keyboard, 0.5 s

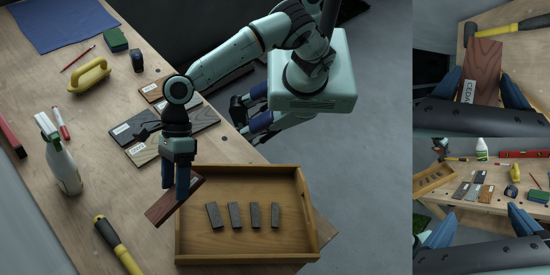R 117 650 1103, -45 48 -76, -87 -3 50, 94. L 1 738 388, 3 72 -69, -40 64 65, 72. Camera 911, 8 81 59, 100 -10 0

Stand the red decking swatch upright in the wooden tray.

L> d47 r16 s19 k1 e26 l27 x10
